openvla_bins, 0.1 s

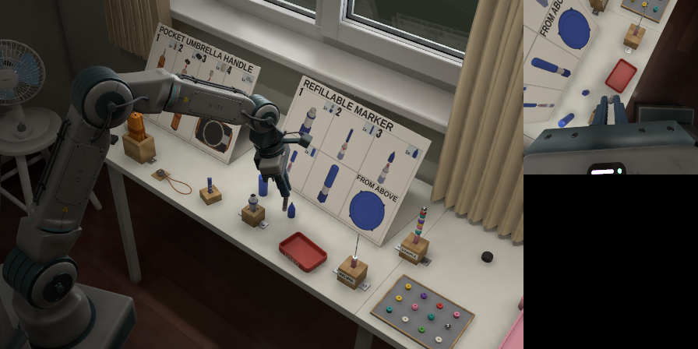R 57 35 1481, 28 75 60, -18 66 -73, 10. Camera 1887, 0 -76 -65

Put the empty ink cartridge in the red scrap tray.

131 136 130 128 141 142 18
